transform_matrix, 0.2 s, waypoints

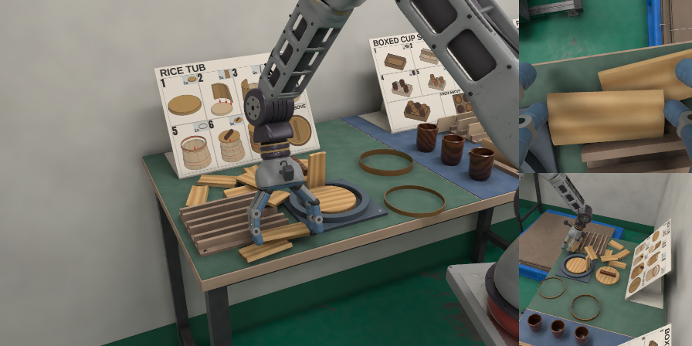R 663 -276 32, -8 36 -93, 97 23 0, 106, tips 18 -61 147, 18 61 146, -18 56 147, -18 -56 147. Camera 723 543 562, -1 -90 -44, -100 4 -5
matrix: -0.210 0.974 -0.083 0.663 0.903 0.226 0.364 -0.276 0.374 0.002 -0.928 0.032; gripper: 0.106; thumb: 0.018 -0.061 0.147; index: 0.018 0.061 0.146; middle: -0.018 0.056 0.147; ring: -0.018 -0.056 0.147

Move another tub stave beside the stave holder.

matrix: -0.210 0.974 -0.083 0.663 0.904 0.226 0.364 -0.276 0.373 0.002 -0.928 0.041; gripper: 0.105; thumb: 0.018 -0.060 0.147; middle: -0.018 0.049 0.147; ring: -0.018 -0.049 0.147
